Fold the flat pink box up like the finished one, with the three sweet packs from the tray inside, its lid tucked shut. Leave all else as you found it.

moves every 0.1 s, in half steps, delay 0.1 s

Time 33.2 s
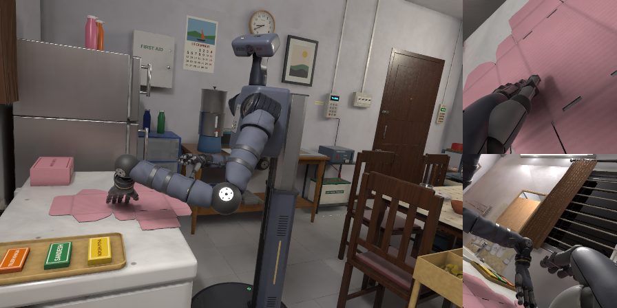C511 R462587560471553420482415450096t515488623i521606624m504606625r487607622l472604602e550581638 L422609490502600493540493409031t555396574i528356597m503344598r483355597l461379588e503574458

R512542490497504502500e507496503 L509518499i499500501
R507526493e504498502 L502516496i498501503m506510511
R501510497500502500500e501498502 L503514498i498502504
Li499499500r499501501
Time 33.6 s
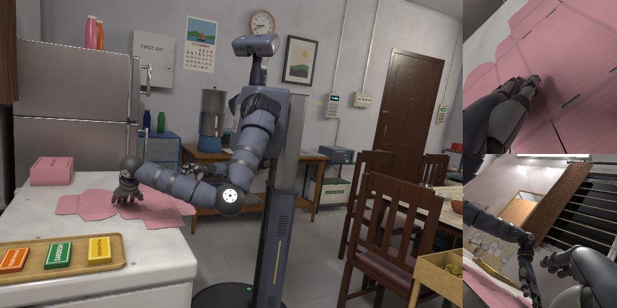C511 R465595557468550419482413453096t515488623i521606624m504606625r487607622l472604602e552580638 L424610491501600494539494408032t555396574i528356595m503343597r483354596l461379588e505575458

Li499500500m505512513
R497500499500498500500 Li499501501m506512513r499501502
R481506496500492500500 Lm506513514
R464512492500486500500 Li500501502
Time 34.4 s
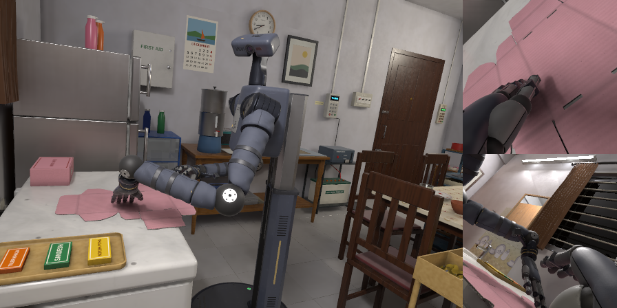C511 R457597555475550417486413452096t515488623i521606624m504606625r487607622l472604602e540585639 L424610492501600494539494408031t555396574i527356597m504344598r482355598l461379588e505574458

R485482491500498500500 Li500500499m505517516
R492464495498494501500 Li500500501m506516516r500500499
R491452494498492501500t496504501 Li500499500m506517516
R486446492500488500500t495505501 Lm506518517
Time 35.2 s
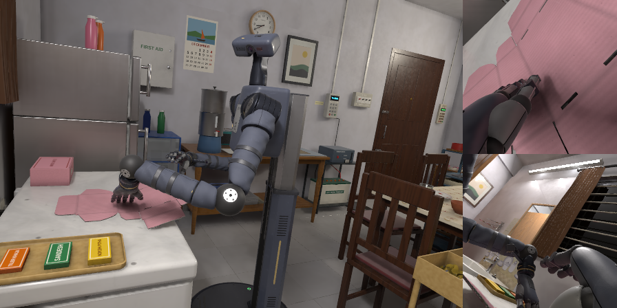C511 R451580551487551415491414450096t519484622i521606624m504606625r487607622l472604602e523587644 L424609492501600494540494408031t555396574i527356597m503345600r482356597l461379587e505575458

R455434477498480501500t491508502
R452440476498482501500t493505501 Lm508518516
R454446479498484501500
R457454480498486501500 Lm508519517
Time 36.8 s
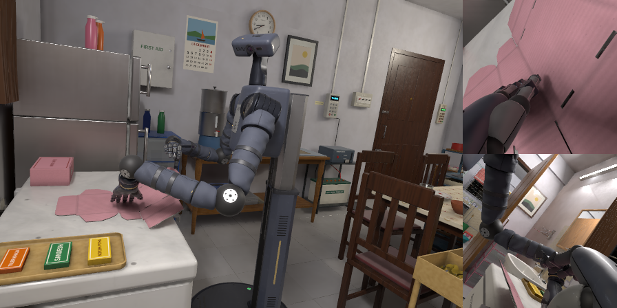C511 R449577560513570430514428431096t515488623i521606624m504606625r487607622l472604602e497581655 L423609492500600495540495408030t556396574i527356597m505347602r482356597l460379587e505575458

R471486551534502505500 Lm506519517
R469478522534504505500
R468472494534506505500
R465468475534510505500
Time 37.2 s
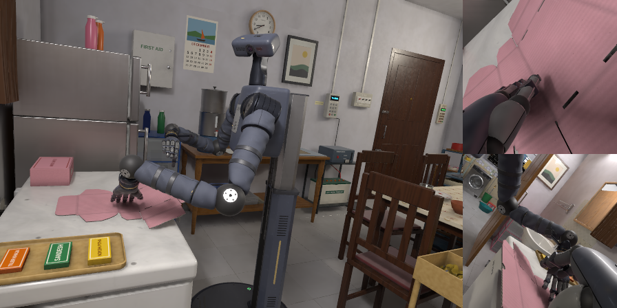C511 R443575573509586450515449415096t515487623i521606624m504606625r487607622l472604602e488572665 L423609492500600495540495408030t556396574i527356597m505346602r482356597l460379587e505575458

R464466466531512504500
R467468466529510505500
R479480478518506503500
hold
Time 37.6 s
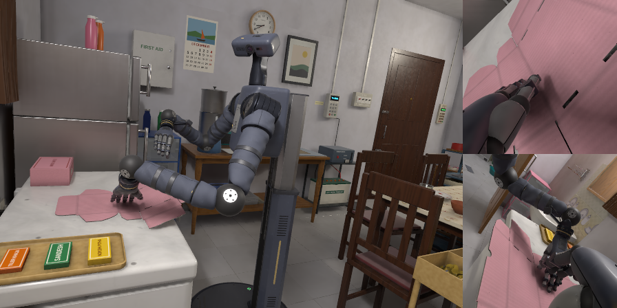C511 R436569568503596472510472405096t515487623i521606624m504606625r487607622l472604602e471565660 L423609492500600495540495408030t556396574i527356597m505346602r482356597l460379587e505575458

R498500501500500500500 Lm505520517
hold
Rt513484493i501509496m500511498r499509497l498504497 Lm505520517
Rt515480490i502507497m500517495r498516493l496505497
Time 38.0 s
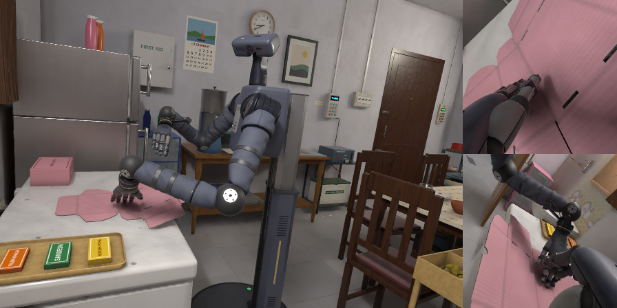C511 R435568567502597474509474404096t515487623i521606624m504606625r487607622l472604602e469565659 L423609492500600495540495408030t556396574i527356597m505347602r482356597l460379587e505575458

Rt515484491i503507497m501516495r497516493l495504497
R499500498t516492493i502507497m501516493r497515492l496504497
Rt514498496m500516492r498514490l497504497
Rt513499497i501506497m500515491r498514489
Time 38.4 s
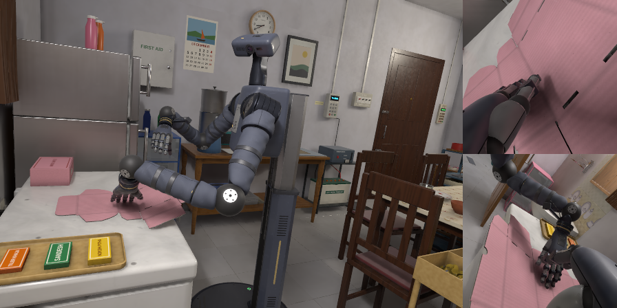C511 R435568567502597474509474404096t534468613i524613621m505626620r485625614l468607601e469565659 L423609492500600495540495408030t556396574i527356597m505347602r482356597l460379587e505575458

Rt514500496i501506496m500511493r499513488l499505497
Rt512500496i501506496m500508495l499505496
Rt514499493i500506496m500506496r499506495l499504496
Rt515500493i500506496m500505497l498504496
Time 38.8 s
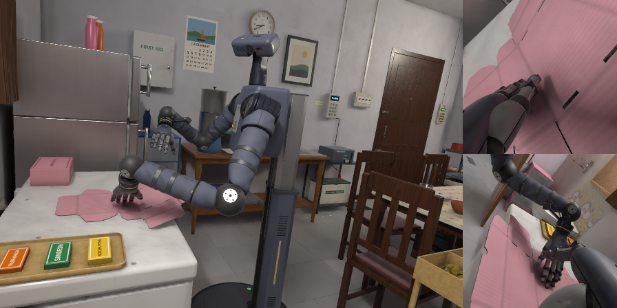C511 R435568567502597474509474404096t553469609i524619618m505643610r483642600l466612597e469565659 L423609492500600495540495408030t556396574i527356597m505347602r482356597l460379587e505575458

Rt513501494i500506496m500505497r500501499l498505495
Rt512501493i501506496m500504497l498507493
Rt514500490i501506496m500505496r500502497l498507493
Rt514501490i501506496m500504496r499505494l498505494
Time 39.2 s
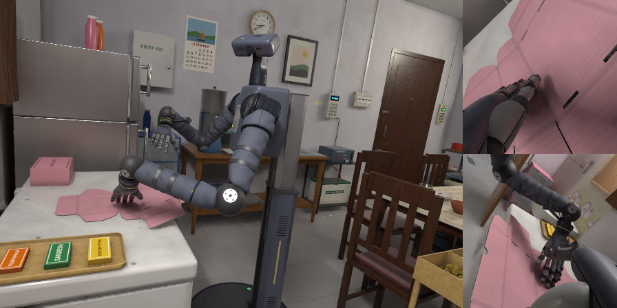C511 R435568567502597474509474404096t570471602i524622616m504650606r483643600l463619591e469565659 L423609492500600495540495408030t556396574i527356597m505347602r482356597l460379587e505575458

Rt512502491i500506496
R499502498t513502488i500506495l499502497 Lm505519516
R498502497t513502487i500506495r500500499
Rt512504488i501506495r500499501
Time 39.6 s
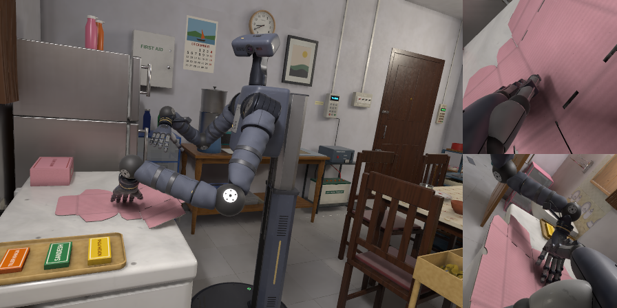C511 R435568567502597474509474404096t588475590i525629612m504653602r482648594l462622587e469565659 L423609492500600495540495408030t556396574i527356597m505347602r482356597l460379587e505575458

Rt511504486r501498503l499503496
Rt511504485i501505495
Rt509504488i501505495
R501512494507504500500t507504490i500505495r500500499l500500499
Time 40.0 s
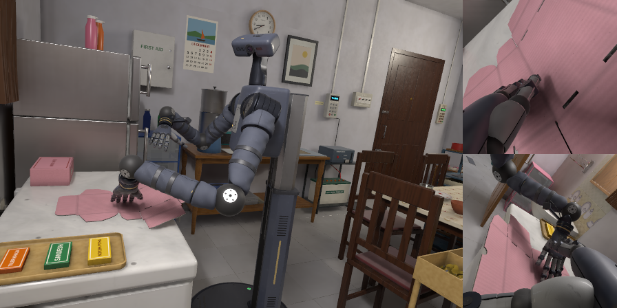C511 R435568567502597474509474404096t604481573i526634607m504654602r482646597l461625583e468565658 L423609492500600495540495408030t556396574i527356597m505347602r482356597l460379587e505575458

R505530490519512500500t508505485
R508540483526516500500t507504482i500505494r499502497 Lm505518517
R509544480528518499500t506504483i501505494r499504495l499502497
R511546476528518499500t505504485
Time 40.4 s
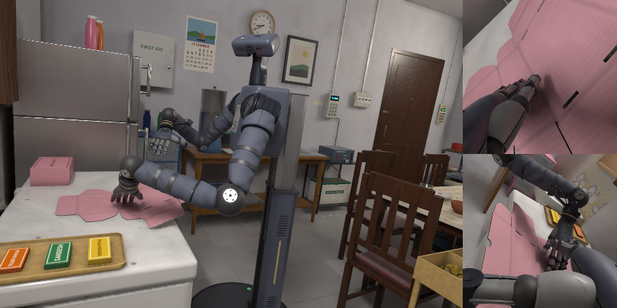C511 R436574565501599486502486401096t615491557i526637605m504654602r483644599l462623586e467565656 L423609492500600495540495408030t556396574i527356597m504347602r482356597l460379587e505575458

R511550469525520498500t503504490i501505494
R513548461519518500500t503504489i501505494r500500499 Lm504520517
R512544455508514502500t502504487r500499501l500501499
R511538453501512502500i500505494r500498503
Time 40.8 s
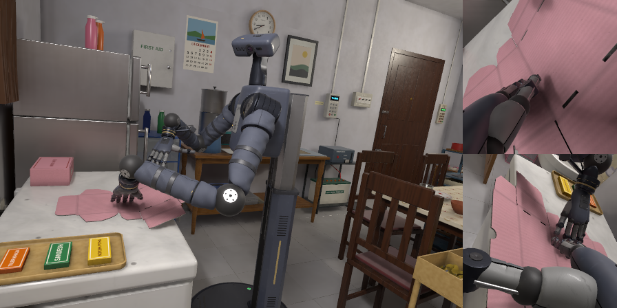C511 R439584559501600505487505401096t620497541i526640602m504654602r482647595l461625583e464568648 L423609492500600495540495408030t556396574i527356597m504346602r482356597l460379587e505575458

R512536452498512501500i500505494 Lm505518516
R512536452497510499500i500505494
R512536452497510499500i501504495r501500500l500500501
R507526462498508501500r500501499
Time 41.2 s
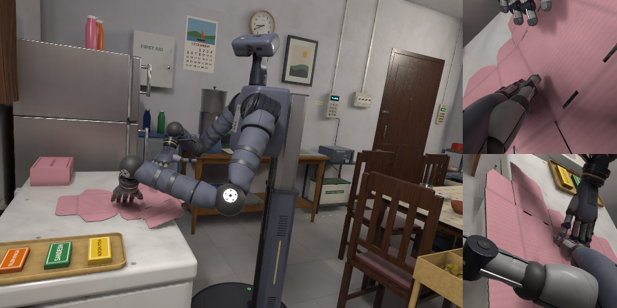C511 R442593549501600505478505403096t622501532i526644597m504654602r482645597l461625583e466573640 L423609492500600495539495408030t556396574i527356597m504347602r482356597l460378587e505575458

R503512482i500500499l500499501
Rl501499502
Ri500498502 Lm505519516
Rr500500499
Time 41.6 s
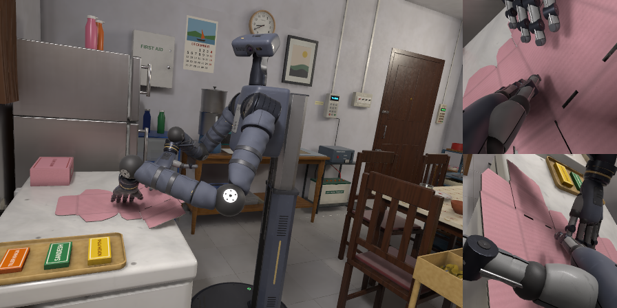C511 R443596544501600504475504403096t622501532i527645595m504654602r482646596l461624584e468576637 L423609492500600495539495408030t556396574i527356597m504346602r482356597l460378587e505575458

R499504498l499500500 L506514501
R499510498r500501498l499501499 L503504508
R501516497r500503496 L500494514
R502518499r500504495l500501499 L499490517
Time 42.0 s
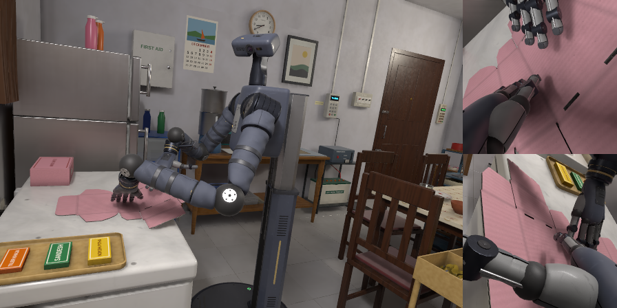C511 R443597544501600504475504403096t622501532i527644596m504654602r482644599l461624585e468576637 L423608492501600495539495408028t556396574i527356597m504349604r482356597l460378587e505574458

R502522499 L501476509m505512510
R503530501r500502498 L506454494m505510508
R504536500 L511440476496500498500m502501501
R506538498r500499501 L520442461501496502500m497490493
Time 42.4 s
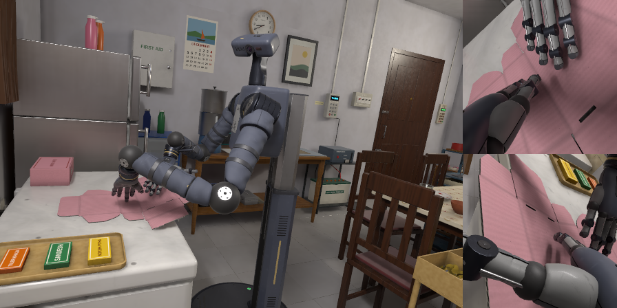C511 R443602544501600504475504403096t622501532i527644596m504654602r482648594l461625584e470577638 L423602494503600491538491408021t556396574i527356597m509364617r482356597l460378587e501573458

R506532501r500498502 L533458444508488505500m495487489e546492468
R504524507r500498502 L549482427513480506500m496489491e580500469
R503518512 L557496417515476509500m498493492e600498470
R504518514m500498502 L557500414515476509500m499495495e603496480
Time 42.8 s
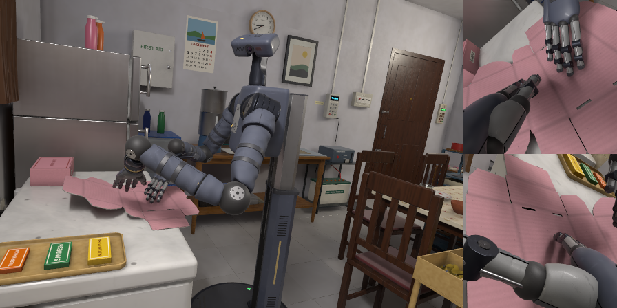C511 R444609544501600504475504403096t622501532i527644596m504655600r482645597l461625583e474579639 L430593482501600497547497412027t556396574i527356597m505351607r482356597l460378587e511571451

R505520516m500494507 L557502417515476509500m500500499e598498490
R503522517m500490512r500499501 L555504418515476509500m500500499e591500502
R503522517503500498500i499498503m500488514r500497503 L539516426515478509500m500499498e564506512
Ri499496505m500488514r500495506 L508540441513482509500
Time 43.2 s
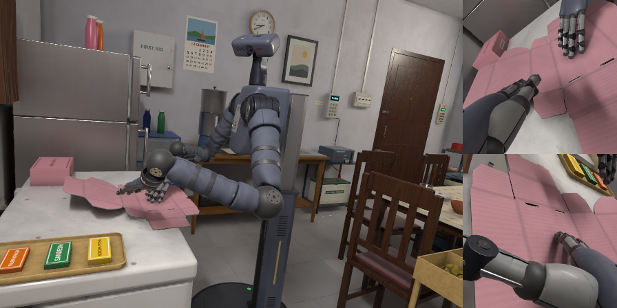C511 R445612546500600501475501403096t622501532i527645595m504659595r482647595l461625583e476579642 L443593463492599509562512423029t556396574i527356597m504349604r482356597l460378587e533570449

Ri499494507r501493508 L477558460510488508500m500498498
Rm500488514r501493509 L459562476507494507500
Rm501487514r501492508 L452564488506498506500
Ri500496504 L450564491506498506500
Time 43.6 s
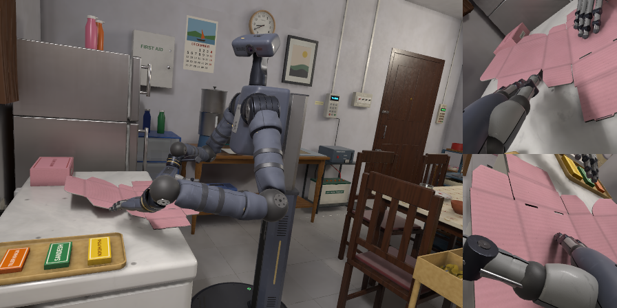C511 R445612547499600499475498403096t622501532i527644597m504657598r482645598l461625583e477579644 L440604454484597517568524431030t556396574i527356597m504347602r482356597l460378587e535574453

Ri500498502m501487514r501497503 L462550493503496505500
Ri501499500m501487513r501497502 L482522497
Ri500500499r501499501
Ri500500499m500487513r500499500
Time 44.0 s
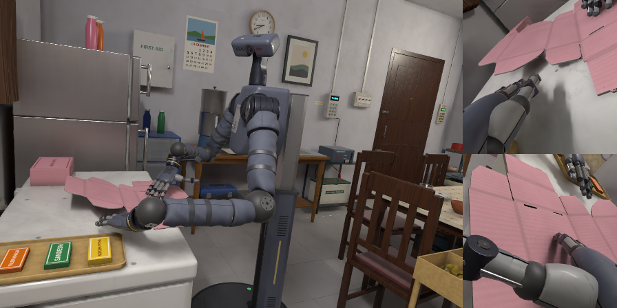C511 R445612547498600498475498403096t622501532i527643597m505656599r483644599l461625583e477579644 L432614452480596520568528433030t556396574i527356597m504346602r482356597l460378587e527576456

Ri499501500r499500500 L500500500
Ri498499502m499487514r499500500 L494506513
Ri498498504m499487514r500498503 L485514536500498500500
Rr500497505 L476514553503498501500
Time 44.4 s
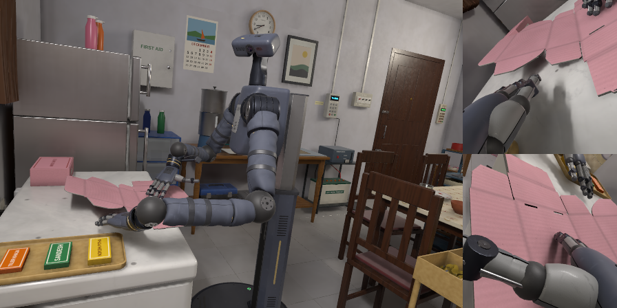C511 R445612547499600498475498403096t622501532i527644596m504657598r482645597l461625583e477579644 L432614453480596519569528433030t556396574i527356597m504346602r482356597l460378587e527577456

Rm500487514r501495506 L470508561503504501500
Ri500497503r501496505 L467504561502508503500
Ri502501498m501487514 L466504559502508503500
Ri502504495r501497502 L471498559504512502500
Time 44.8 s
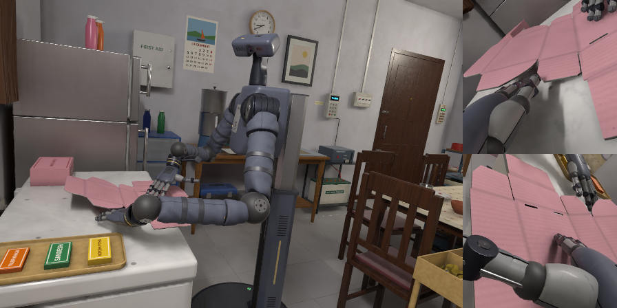C511 R445612547498600498475498403096t622501532i526644597m504656599r482645598l461625583e477579644 L426616466479596521567529432030t556396574i527356597m504346602r482356597l460378587e524580461

Ri502503495r501502496 L479488556506520506500
Ri501500500m501487514r500504494 L485478552507526507500t499500501i500503503
Ri499497503r500503496 L495470548510528508500i500503503
Rm502487514r500501500 L504468545511530507500t499500502i501498497
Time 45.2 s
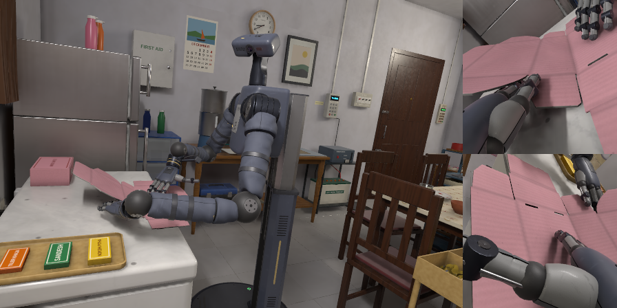C511 R445612547498600498475498403096t622501532i528646593m504657598r483646595l461625583e478579644 L421614478479594528555535424029t556396573i526358599m504347602r482356597l460378587e517581463

Ri499498502m502487514r500498503 L515472543510530505500
Ri499498503r500497504 L527480540510526505500i501496495
Ri498497504m501487514 L541490535509518504500t501500500i502498496
Ri498496506r499498502 L552502531507510503500t500500499i502498497
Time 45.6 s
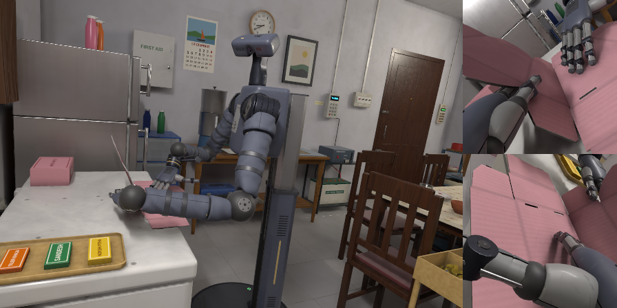C511 R445612547499600498475498403096t622501532i527644596m505657598r483646596l461625583e478579645 L425607488482590540536544418030t556396575i525357597m504347602r482356597l460378587e515581464

Ri497496505m500487514r499497503 L556512529t501500499
Rr499497503 L553522524500502500500t499499500i503498498
Ri498497503r500497503 L543530520i504499499l500499498e545512519
Ri500500499 L514518508i505500500
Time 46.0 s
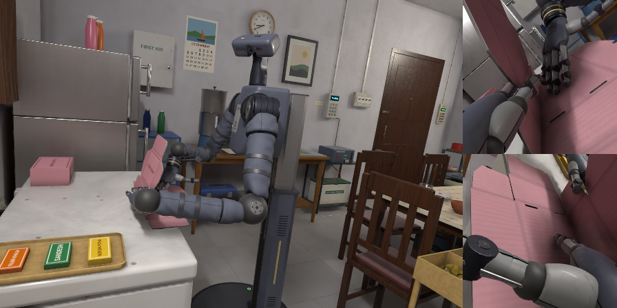C511 R445612547499600498475498403096t622501532i526643598m504656599r482644598l461625583e478579644 L436609494483588544532548418031t557397574i524354593m504347602r482356597l460378586e525583466

Ri501502496m502487513r501499502 L468490487t498500500i505503503l500498497
Ri503502496m503487513r502499502 L436476469496500498500i504503504l500498497
Ri503501499m504487514r503499502 L431486461493496497500t498500500i503503504
Ri501499502m503487514 L454498453489486497500t501500500i502503504
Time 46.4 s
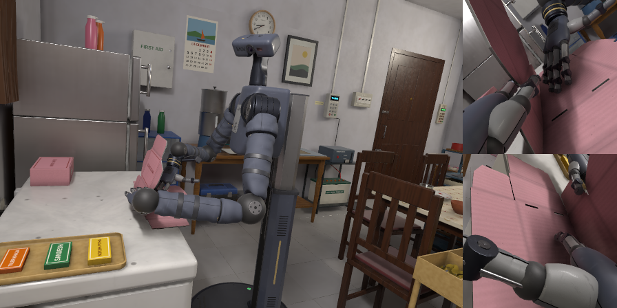C511 R445612547498600498475498403096t622501532i527644595m504656598r482645598l461625583e478579644 L432608493483588544532547418031t555396574i528355594m504347602r482356597l461379587e520582465

Ri499499503r501499501 L490506447485476495500t502501500l499498497
Rm500487514r499500500 L520508438483474492500t500499500i500501501
Ri498499502m499487514r497502497 L537506432485478491500i499500500
Ri499501498m498487514r496503495 L544504427485482491500i498499499
